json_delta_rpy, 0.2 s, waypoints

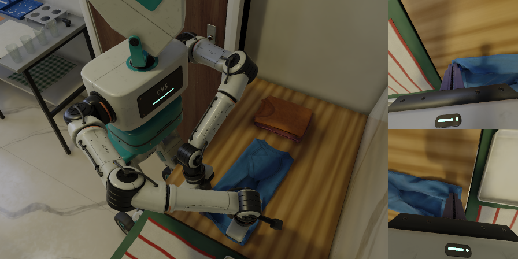R 563 -111 47, -6 13 -99, 14 -98 -14, 3. L 422 -121 20, 25 -5 -97, -7 99 -7, 4. Base. Camera 706 -500 1013, -42 49 -77, 77 64 -1

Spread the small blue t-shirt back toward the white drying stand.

{"right": {"position": {"x": -19.6, "y": -4.4, "z": 1.4}, "rotation": {"roll": 2.2, "pitch": 3.1, "yaw": -1.9}, "grip": 0.03}, "left": {"position": {"x": 0.9, "y": -0.4, "z": -1.7}, "rotation": {"roll": -0.2, "pitch": 0.1, "yaw": 0.1}, "grip": 0.04}}
